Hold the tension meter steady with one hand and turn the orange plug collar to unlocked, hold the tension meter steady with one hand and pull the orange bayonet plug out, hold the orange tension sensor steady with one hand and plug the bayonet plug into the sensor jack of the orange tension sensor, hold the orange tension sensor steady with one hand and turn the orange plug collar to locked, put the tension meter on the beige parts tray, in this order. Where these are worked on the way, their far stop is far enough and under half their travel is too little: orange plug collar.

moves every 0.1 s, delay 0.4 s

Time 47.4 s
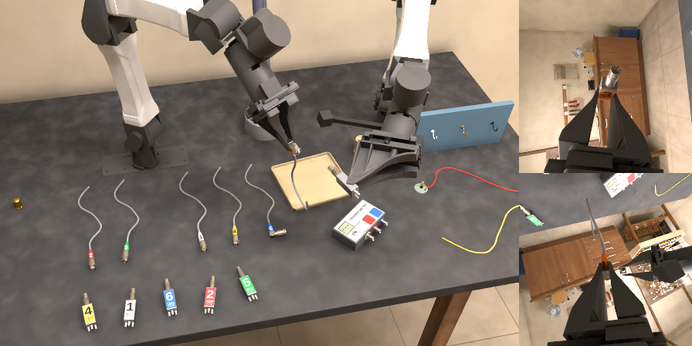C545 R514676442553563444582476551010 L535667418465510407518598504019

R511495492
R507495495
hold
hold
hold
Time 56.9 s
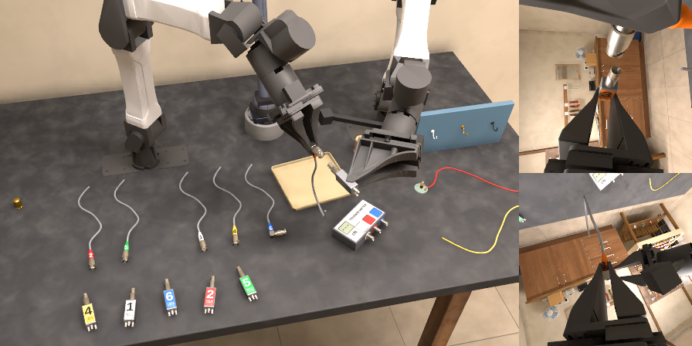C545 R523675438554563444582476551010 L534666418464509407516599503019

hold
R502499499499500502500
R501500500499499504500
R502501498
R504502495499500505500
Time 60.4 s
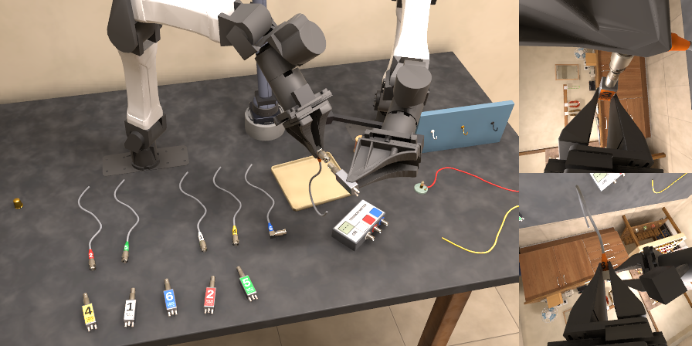C545 R525676436551566445583479552010 L534666418464509407516599503019

hold
hold
hold
hold
hold
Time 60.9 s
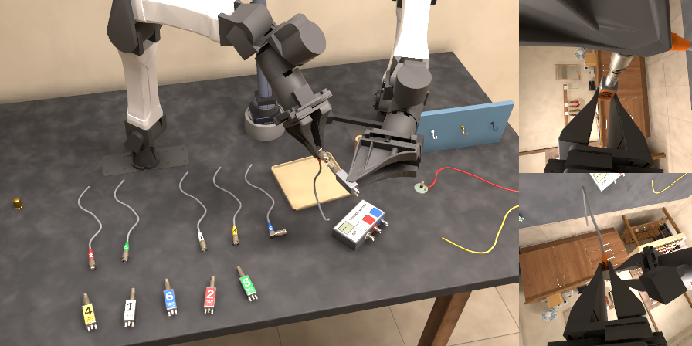C545 R525676436551566445583479552010 L534666418464509407516599503019

hold
hold
hold
hold
hold
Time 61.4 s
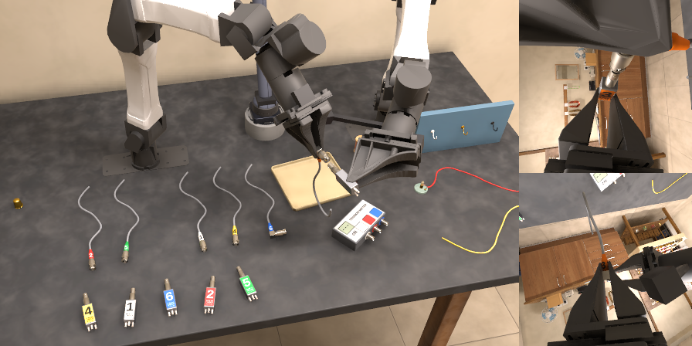C545 R525676436551566445583479552010 L534666418464509407516599503019

hold
hold
hold
hold
hold
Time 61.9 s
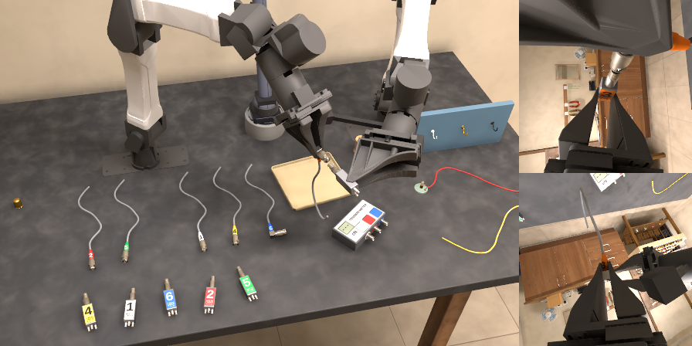C545 R525676436551566445583479552010 L534666418464509407516599503019

hold
hold
hold
hold
hold
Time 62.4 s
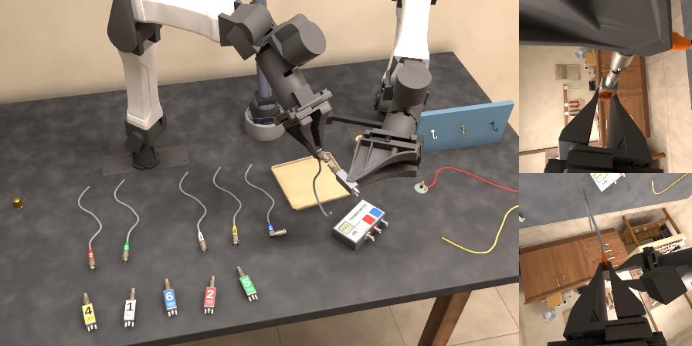C545 R525676436551566445583479552010 L534666418464509407516599503019

hold
hold
hold
hold
hold
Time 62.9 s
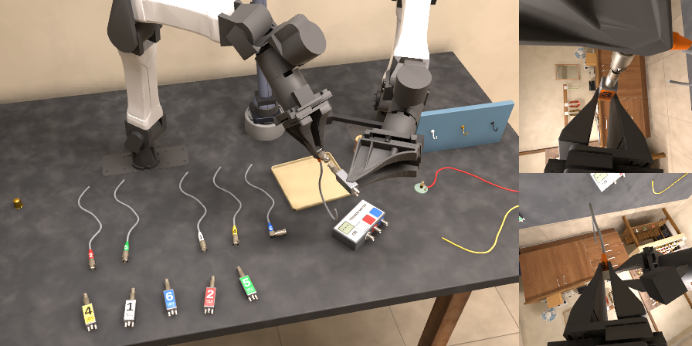C545 R525676436551566445583479552010 L534666418464509407516599503019

hold
hold
hold
hold
hold
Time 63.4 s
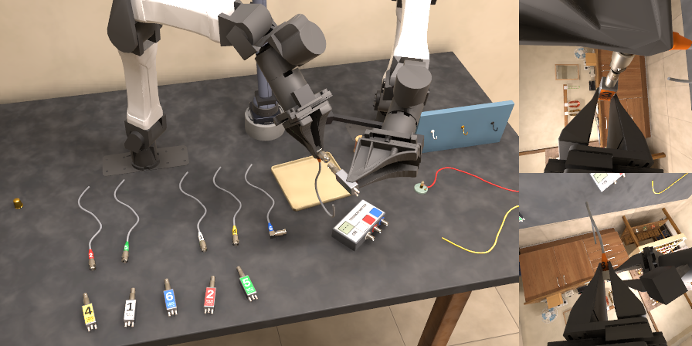C545 R525676436551566445583479552010 L534666418464509407516599503019

hold
hold
hold
hold
hold
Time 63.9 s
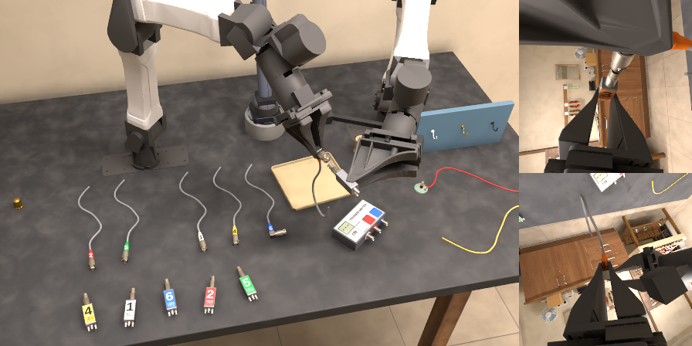C545 R525676436551566445583479552010 L534666418464509407516599503019

hold
hold
hold
hold
hold
